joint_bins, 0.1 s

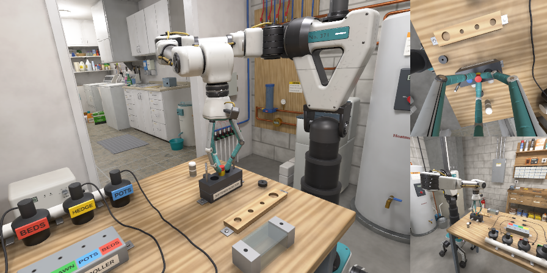R joints 93 48 -100 114 -92 82 -65, 421 -134 80, 0 0 -100, 65 -76 0, 13, tips 0 -14 199, 11 5 199, -11 7 199. Torso joints 393. Base. Camera 858 274 365, -65 -70 -30, -71 70 -7

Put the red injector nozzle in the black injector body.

128 128 128 128 128 128 128 18 128 125 129 132 130 129 124 130 129 128 128 128 128
